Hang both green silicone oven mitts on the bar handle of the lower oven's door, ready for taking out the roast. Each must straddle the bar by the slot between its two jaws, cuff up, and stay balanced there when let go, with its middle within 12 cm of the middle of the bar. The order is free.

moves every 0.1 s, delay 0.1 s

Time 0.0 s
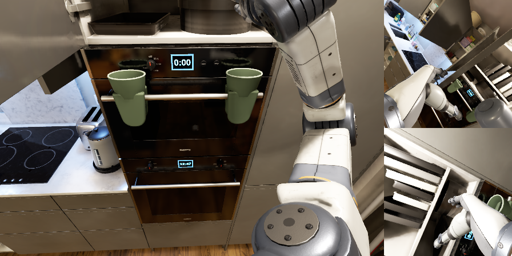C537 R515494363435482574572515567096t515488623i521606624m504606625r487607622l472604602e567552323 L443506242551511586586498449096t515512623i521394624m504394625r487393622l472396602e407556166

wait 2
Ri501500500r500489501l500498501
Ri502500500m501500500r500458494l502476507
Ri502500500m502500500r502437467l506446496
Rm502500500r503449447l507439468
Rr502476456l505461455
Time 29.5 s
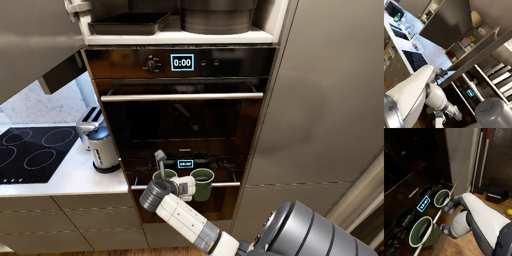C537 R490640354473574561596517522034t515522624i524571625m506571625r490540566l479539560e531617282 L443507242551511586586499449096t515512623i521394624m504394625r487393622l472396602e406556166

R502493490
hold
R500500499
hold
hold
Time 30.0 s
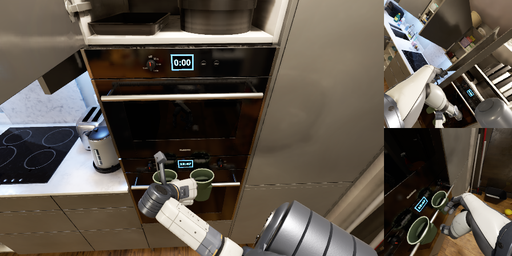C537 R490638352473574561596517521034t515522624i524571625m506571625r490540566l479539560e532617281 L443506242551511586586498449096t515512623i521394624m504394625r487393622l472396602e406556166

hold
hold
hold
hold
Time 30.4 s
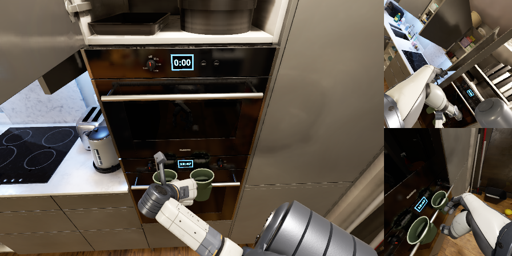C537 R490638352473574561596517521034t515522624i524571625m506571625r490540566l479539560e532617281 L443506242550511586586499449096t515512623i521394624m504394625r487393622l472396602e406556166

hold
hold
hold
hold
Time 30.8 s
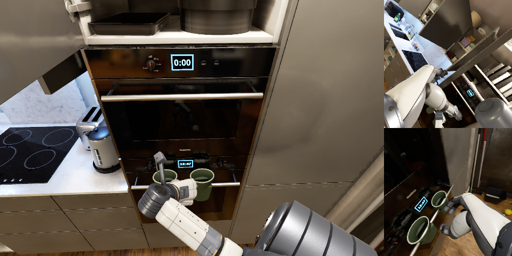C537 R490638352473574561596517521034t515522624i524571625m506571625r490540566l479539560e532617281 L443506242550511586586499449096t515512623i521394624m504394625r487393622l472396602e406556166

done
